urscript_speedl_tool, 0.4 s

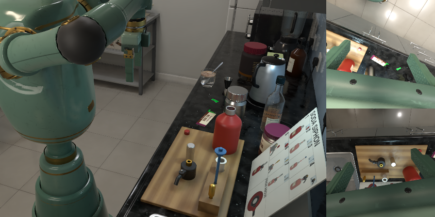R -73 377 882, 0 100 0, 12 0 99, 110. L -76 344 1189, 0 100 0, 12 0 99, 110. Base. Camera 740, 2 50 87, 100 -4 0

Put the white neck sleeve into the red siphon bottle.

speedl(in_tool([0.000, 0.000, 0.000, 0.00, 0.00, 0.00]), a=5) # right
rq_move(0) # right
speedl(in_tool([0.000, 0.000, 0.000, 0.00, 0.00, 0.00]), a=5) # left
rq_move(0) # left
set_base([0.108, 0.136, -0.034])
